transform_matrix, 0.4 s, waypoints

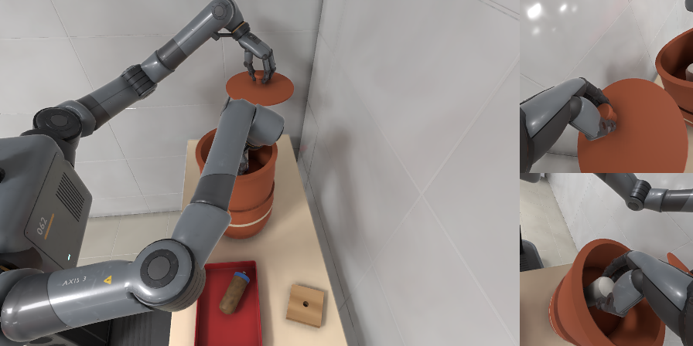R 523 128 329, 2 0 -100, -51 86 -1, 39, tips 16 21 123, 26 77 125, 6 76 125, -13 40 60. L 655 426 428, 8 -6 -100, -81 58 -10, 19, tips 17 -29 123, 25 -65 125, 6 -64 124, -14 -58 121. Camera 471 -431 908, 15 66 -74, 98 -20 2
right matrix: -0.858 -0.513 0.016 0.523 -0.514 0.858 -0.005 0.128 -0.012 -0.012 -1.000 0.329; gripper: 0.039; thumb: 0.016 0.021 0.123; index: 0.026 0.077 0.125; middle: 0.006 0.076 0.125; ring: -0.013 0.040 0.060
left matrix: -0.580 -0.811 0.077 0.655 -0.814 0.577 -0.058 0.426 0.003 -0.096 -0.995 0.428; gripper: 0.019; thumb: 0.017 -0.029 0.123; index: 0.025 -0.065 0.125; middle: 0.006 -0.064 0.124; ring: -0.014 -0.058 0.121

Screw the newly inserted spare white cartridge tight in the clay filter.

right matrix: -0.966 0.257 0.008 0.521 0.257 0.966 0.002 0.128 -0.007 0.004 -1.000 0.329; gripper: 0.024; thumb: 0.021 0.060 0.108; index: 0.024 0.053 0.119; middle: 0.006 0.053 0.117; ring: -0.013 0.041 0.058
left matrix: -0.576 -0.814 0.079 0.654 -0.817 0.573 -0.055 0.426 0.000 -0.096 -0.995 0.430; gripper: 0.005; thumb: 0.022 -0.065 0.107; index: 0.023 -0.040 0.115; middle: 0.006 -0.049 0.117
